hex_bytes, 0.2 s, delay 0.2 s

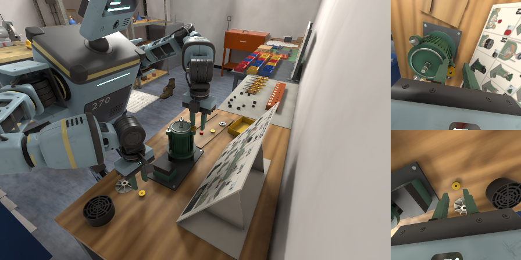R -166 510 406, 0 100 0, -58 0 -82, 32. L 24 400 591, 0 100 0, 88 0 -47, 32. Base. Camera 579, 2 58 81, 100 -4 0

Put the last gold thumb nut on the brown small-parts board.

800800800800800800B567F68027FE800800800B6F800800800
